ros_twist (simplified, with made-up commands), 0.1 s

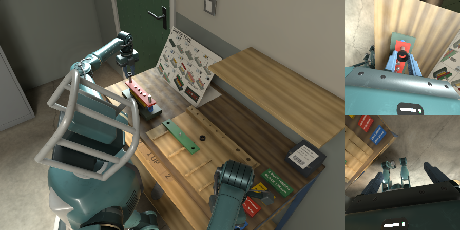R 375 -181 337, 0 0 -100, 0 -100 0, 110. L 136 755 151, 0 0 -100, 88 47 0, 29. Base. Camera 194 -481 1055, 10 70 -71, 99 -14 0

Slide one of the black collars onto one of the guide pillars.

right_twist: {linear: {x: 0.000, y: 0.000, z: 0.000}, angular: {x: 0.00, y: 0.00, z: 0.00}}
right_gripper: {position: 0.110}
left_twist: {linear: {x: 0.001, y: 0.000, z: -0.041}, angular: {x: 0.00, y: 0.00, z: 0.00}}
left_gripper: {position: 0.017}
cmd_vel: {linear: {x: 0.000, y: 0.000}, angular: {z: 0.00}}
